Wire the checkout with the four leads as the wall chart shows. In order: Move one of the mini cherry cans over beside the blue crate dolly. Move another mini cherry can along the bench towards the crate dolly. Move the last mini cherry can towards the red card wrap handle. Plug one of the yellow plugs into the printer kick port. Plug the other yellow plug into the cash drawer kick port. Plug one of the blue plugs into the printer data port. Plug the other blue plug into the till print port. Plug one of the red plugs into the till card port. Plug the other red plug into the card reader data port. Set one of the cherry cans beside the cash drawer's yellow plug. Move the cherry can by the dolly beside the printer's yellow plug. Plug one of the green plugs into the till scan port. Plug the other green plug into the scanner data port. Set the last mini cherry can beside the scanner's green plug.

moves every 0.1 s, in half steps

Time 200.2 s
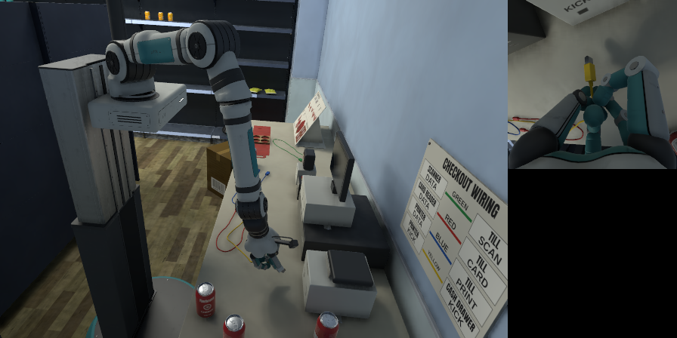C528 R521678428524596513406526477018t500522612i519490606m505503644r514482580l494495645e478522441

R496498505477492512500m498499499
R496498505475492508500
R496500505476492504500m498499499
R496500505479494501500r500500502
R493500505480496499500m498499499
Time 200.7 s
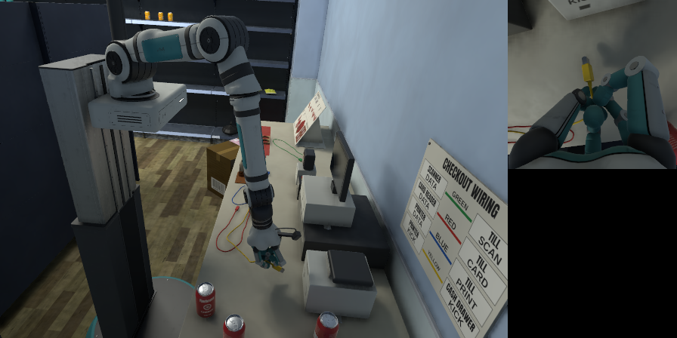C528 R520679428517598494407514466018t500522612i519490606m505503644r514482579l494496645e482520449

R490500502481496498500l501502499
R490502502485496493500m498499499
R495502503490496487500
R496502505493496484500l501502499
R496500505495498481500m498499499
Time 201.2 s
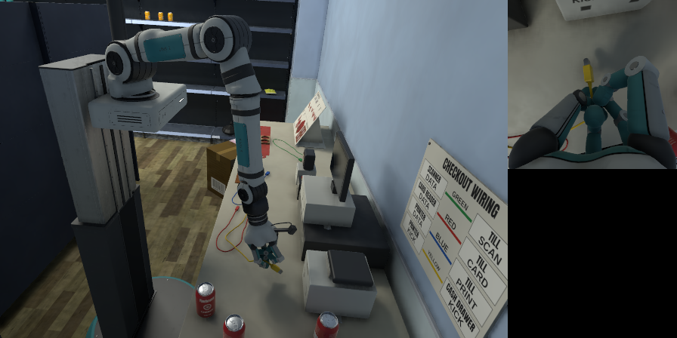C528 R520679428525595482409516461018t500523612i519490606m504503643r515483580l493497645e484520451

R495500503500500482500
R494500501502502481500
R496502502505504481500
R494508501508502484500r500500502
R493514502509502486500
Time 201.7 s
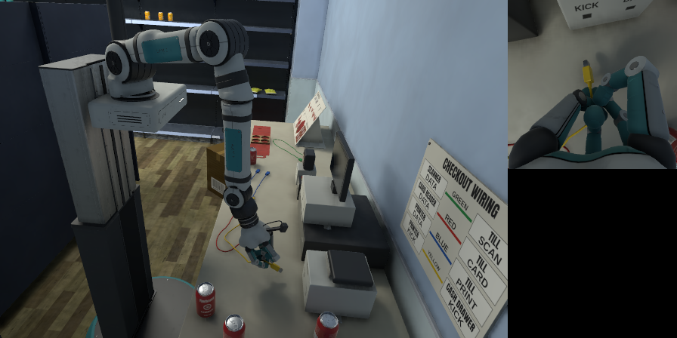C528 R519680429539591484412531463018t500523612i519490606m503503643r515482579l493497645e482523447

R493522502
R492530504
R492530504502500501500
R492526504m498499499
R494514501l502501499
